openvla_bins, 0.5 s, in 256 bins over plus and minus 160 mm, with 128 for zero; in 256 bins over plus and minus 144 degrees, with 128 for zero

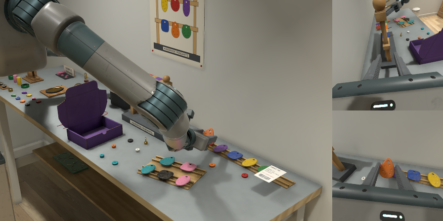R 154 94 1652, 48 1 88, 81 38 -45, 49. L -186 -96 1989, 57 71 -41, -76 27 -59, 42. Base. Camera 826, -2 -92 -40

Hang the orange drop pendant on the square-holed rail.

35 95 170 133 136 122 86 128 128 128 128 128 128 84 128 128 128
